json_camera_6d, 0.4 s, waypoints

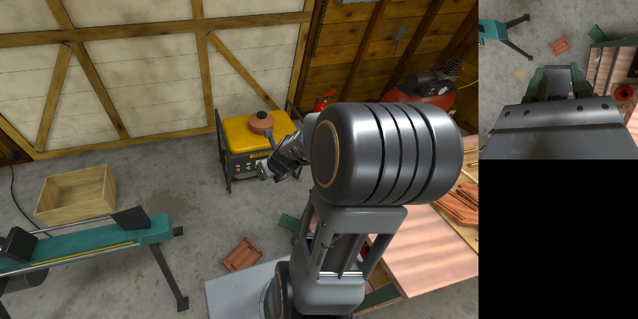R 93 44 724, -19 32 93, 90 -32 29, 40. Base. Head -16 48. Camera 1603, 0 -67 -74
{"arm": {"position": [0.093, 0.044, 0.724], "rotation": [-0.391, -0.891, 0.232, 0.901, -0.319, 0.293], "gripper": 0.040}, "base": [0.000, 0.000, 0.000], "head": [-0.278, 0.838]}

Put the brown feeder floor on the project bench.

{"arm": {"position": [0.093, 0.112, 0.799], "rotation": [-0.392, -0.890, 0.232, 0.901, -0.320, 0.294], "gripper": 0.040}, "base": [0.000, 0.000, -0.001], "head": [-0.278, 0.838]}
